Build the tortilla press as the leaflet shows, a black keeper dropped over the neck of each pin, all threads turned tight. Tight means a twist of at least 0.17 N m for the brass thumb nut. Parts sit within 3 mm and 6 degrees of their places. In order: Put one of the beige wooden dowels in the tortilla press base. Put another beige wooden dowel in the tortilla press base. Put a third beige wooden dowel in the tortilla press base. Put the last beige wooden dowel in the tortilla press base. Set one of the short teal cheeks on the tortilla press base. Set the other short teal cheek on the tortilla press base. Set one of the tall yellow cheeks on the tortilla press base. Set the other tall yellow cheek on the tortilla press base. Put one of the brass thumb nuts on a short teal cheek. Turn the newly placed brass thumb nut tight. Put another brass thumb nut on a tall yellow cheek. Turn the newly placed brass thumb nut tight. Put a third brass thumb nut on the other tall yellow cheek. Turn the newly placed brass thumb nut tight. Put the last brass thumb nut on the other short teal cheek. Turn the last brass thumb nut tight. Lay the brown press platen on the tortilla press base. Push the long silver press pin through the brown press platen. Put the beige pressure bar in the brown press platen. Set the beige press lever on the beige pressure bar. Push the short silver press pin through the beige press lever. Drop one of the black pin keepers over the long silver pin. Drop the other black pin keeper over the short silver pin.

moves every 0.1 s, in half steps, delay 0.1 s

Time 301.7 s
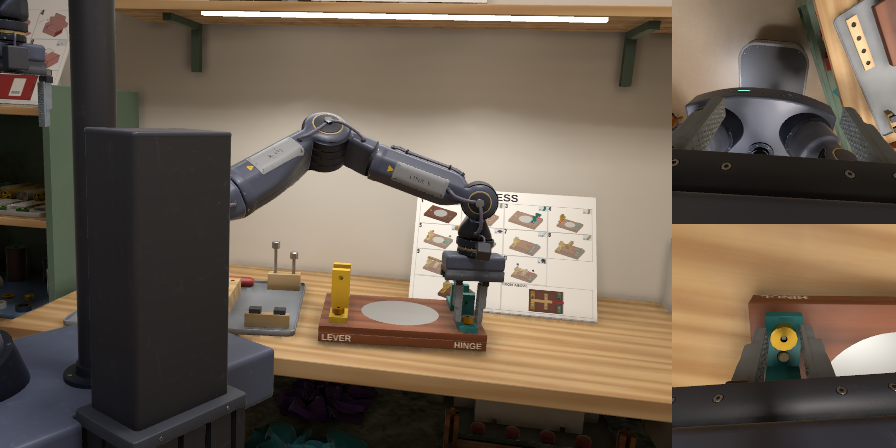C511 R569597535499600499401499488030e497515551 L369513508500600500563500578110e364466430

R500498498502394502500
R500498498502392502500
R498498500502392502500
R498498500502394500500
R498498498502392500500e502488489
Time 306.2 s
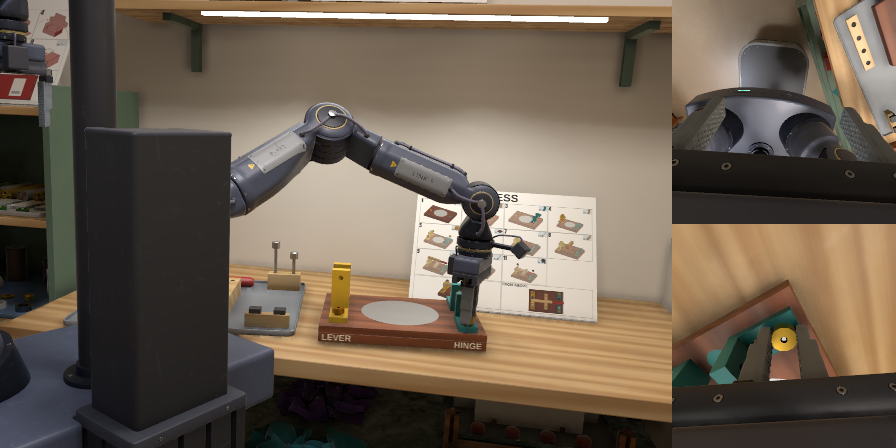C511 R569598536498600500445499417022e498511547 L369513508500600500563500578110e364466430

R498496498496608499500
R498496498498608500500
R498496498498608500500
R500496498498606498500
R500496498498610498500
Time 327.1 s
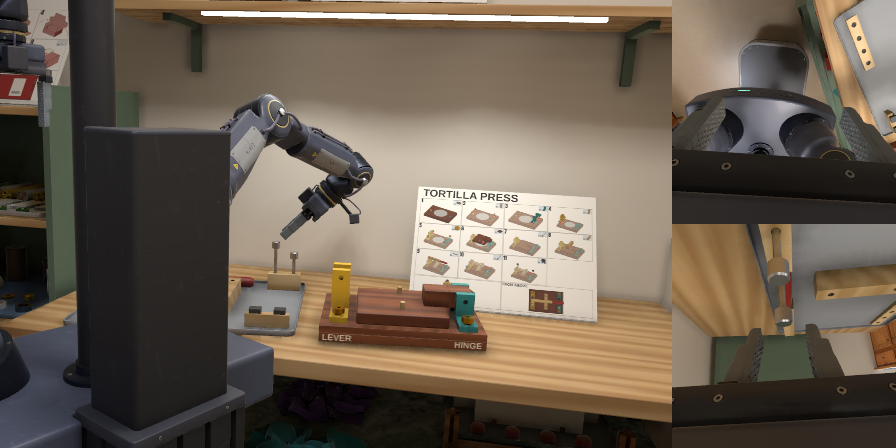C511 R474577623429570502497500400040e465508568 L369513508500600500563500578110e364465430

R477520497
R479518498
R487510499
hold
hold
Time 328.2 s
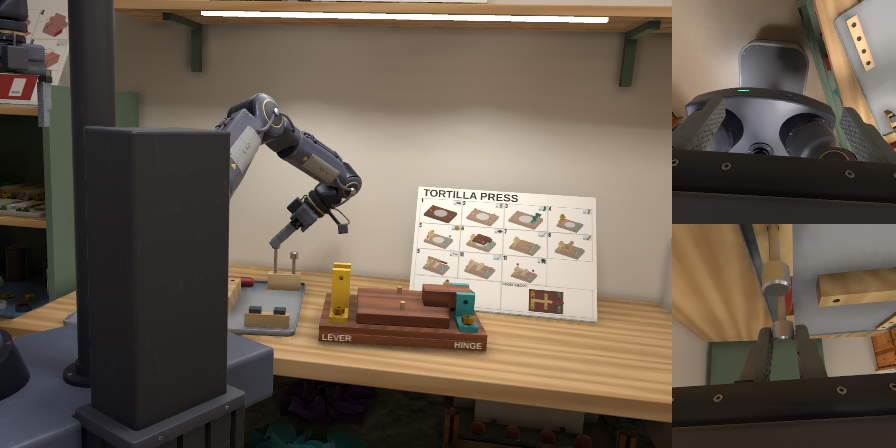C511 R468582623429570502497500400019e462507569 L369513508500600500563500578110e364465430

R500494498
R500474498
R502450498
R505438493502500498500
R510436488501496496500
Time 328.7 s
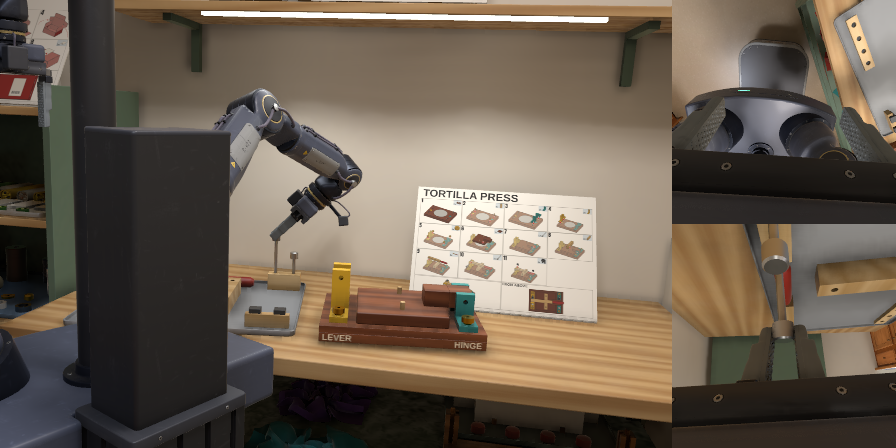C511 R468576623429571502497500400019e462505568 L369513508500600500563500578110e364465430

R527446466499488488500
R546454445502480479500
R559462430503476475500
R563472423505474474500e490468473
R567484420507472474500e490468473
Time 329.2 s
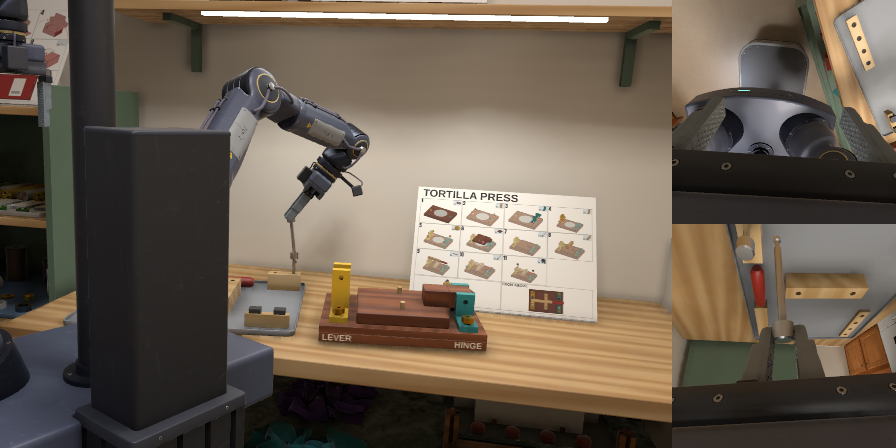C511 R479564611442581494511501401019e461495561 L369513508500600500563500578110e364465430

R571492419509472474500
R573498419511472473500
R575502419511474473500
R573502419511474473500
R571500421511472473500
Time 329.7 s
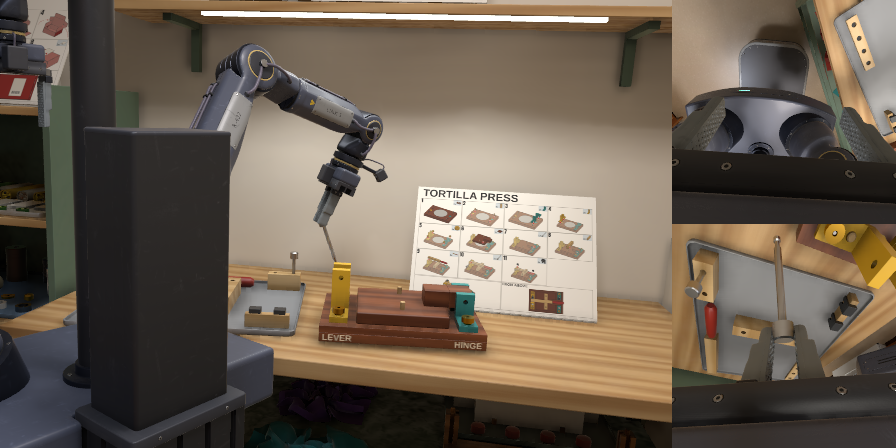C511 R498563590465593491536504407019e459485551 L369513508500600500563500578110e364466430

R571500421511472473500
R573500421510474471500
R573500421511474473500
R572498423511474475500
R572498423515474476500
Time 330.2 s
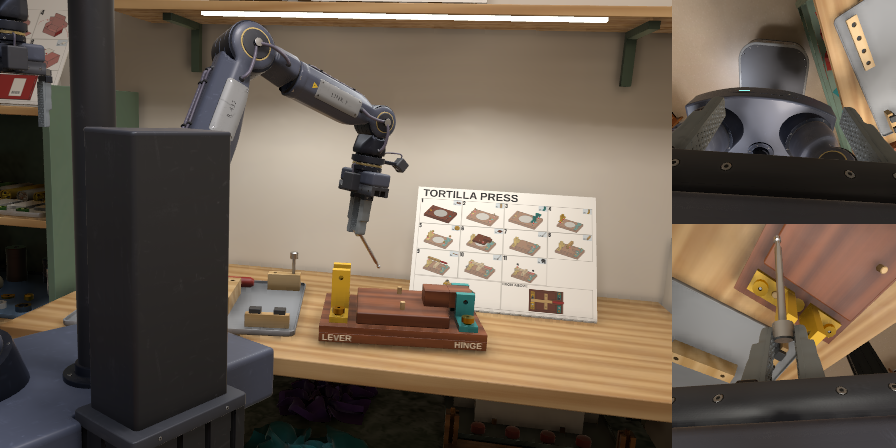C511 R518563569490599495559502419018e459477539 L369513508500600500563500578110e364466430

R570498426520474479500
R570496426523474483500
R569496428523474483500
R567498429523474483500
R568498426523474481500
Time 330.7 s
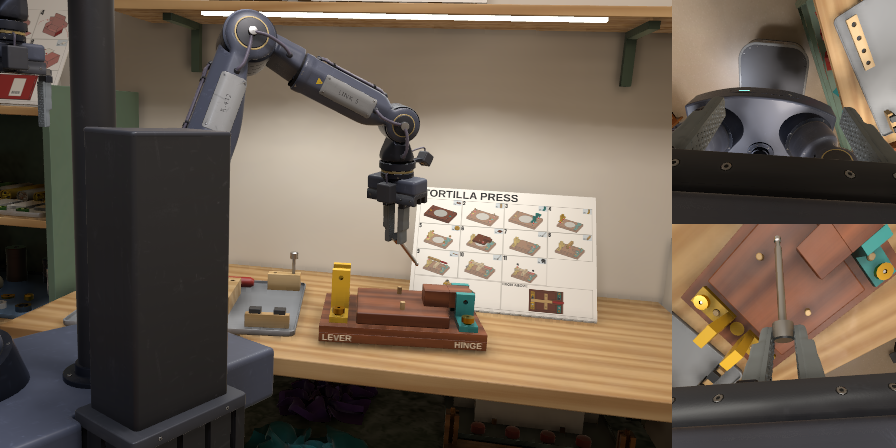C511 R536563550506599514577504436018e461473531 L369513508500600500563500578110e364466430

R568498426523474481500
R567498429523472483500
R563506431523472483500
R558518437523474483500
R550532444525474484500
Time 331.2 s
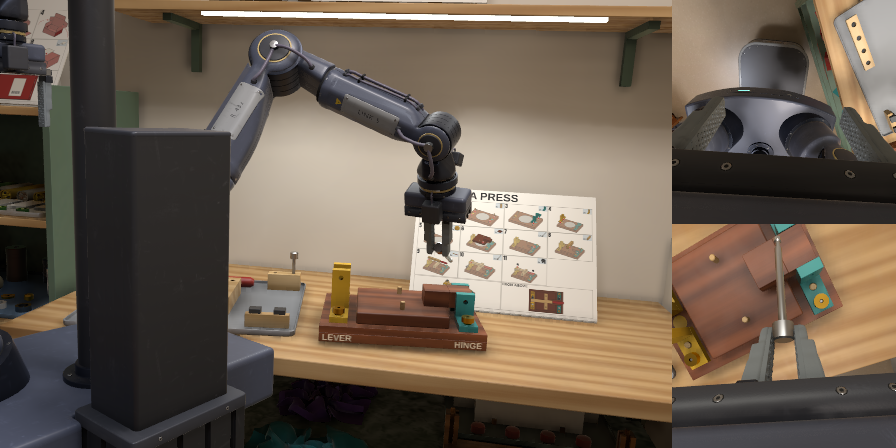C511 R554564532515592537591503458018e475481535 L369513508500600500563500578110e364466430

R544544450526472488500
R538558457527474490500e605586484
R533572462527474492500e605606486
R528576467527474492500e593604468
R524574468525476493500
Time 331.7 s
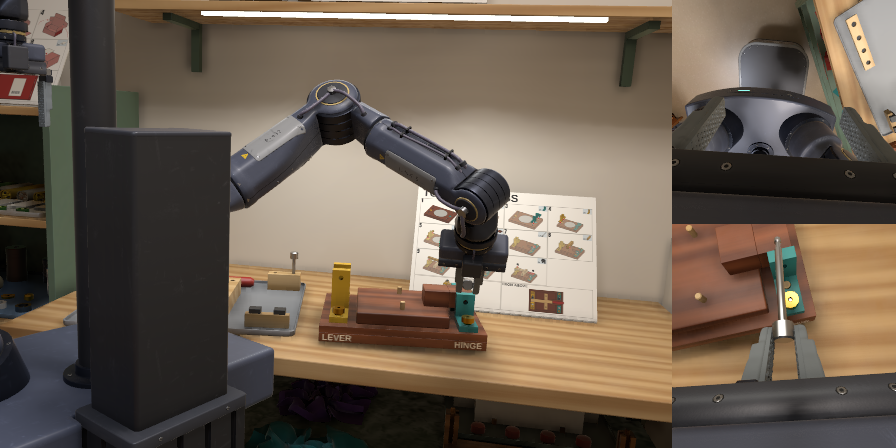C511 R565580520510578561598502482018e501501532 L369513508500600500563500578110e364466430

R515566476518484496500
R506554489510492498500
R500530498
R498508500
hold
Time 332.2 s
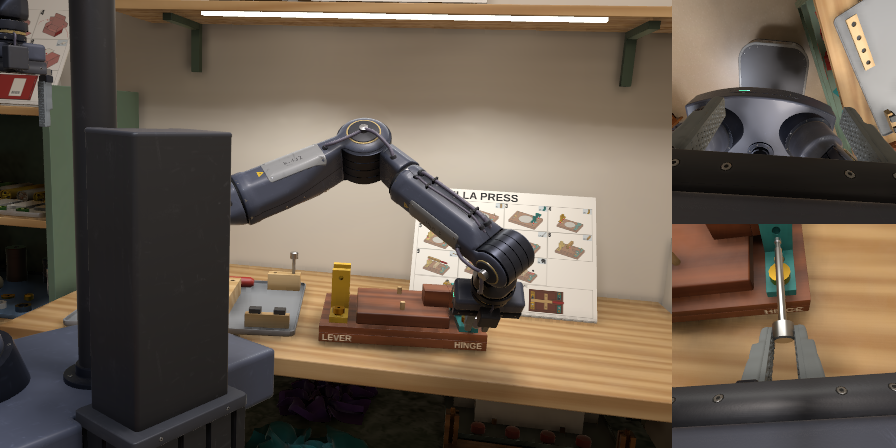C511 R568594517505570571600500493018e514517523 L369513507500600500563500578110e364466430

hold
hold
hold
R498498500
R497498503
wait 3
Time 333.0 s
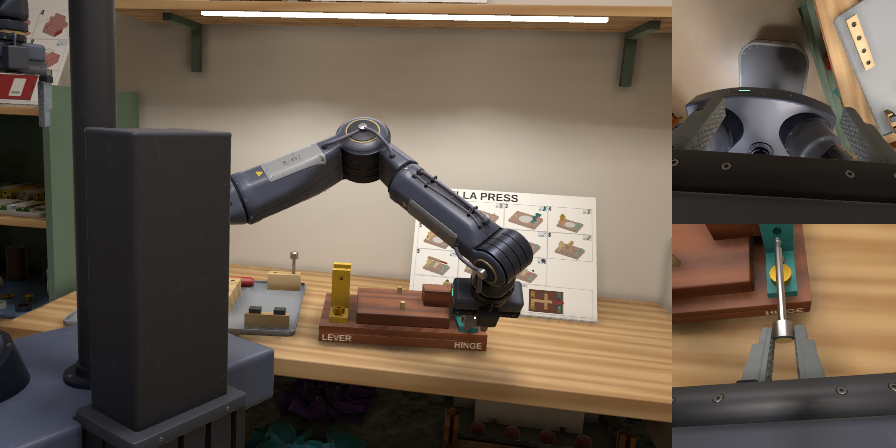C511 R568594517505571571600500492019e514517523 L369513507500600500563500578110e364466430

R501496504504498499500
R502496510506498499500
R501498512
R499498513
hold
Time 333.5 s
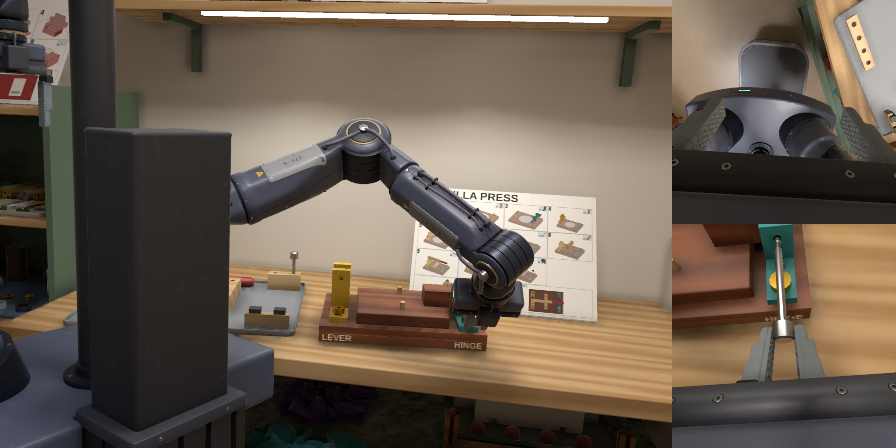C511 R568593519505569572600500493018e514517523 L369513507500600500563500578110e364466430

R498498502
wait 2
R499498504
R498498511
R499498515
R499498515e499504513
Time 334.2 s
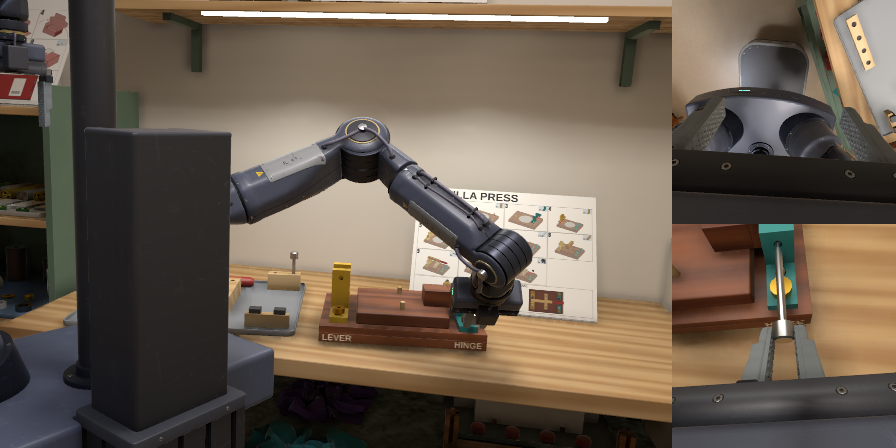C511 R569593521505569572600500493018e513517524 L369513507500600500563500578110e364466430

R499498515
R499498515
hold
hold
hold
